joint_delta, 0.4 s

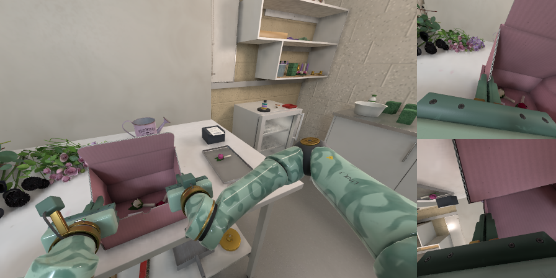R joints 96 35 -106 130 40 -114 141, 542 -112 1036, 97 1 -25, -1 100 0, 2. L joints 73 35 -82 130 32 -115 122, 543 112 1033, 97 1 -26, 1 -100 0, 2. Torso joints 295. Base. Head -24 27. Camera 167 -38 1360, 81 -37 -45, -41 -91 0

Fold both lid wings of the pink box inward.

R500499500495507509495498 L499518549579616429498517 B500500500
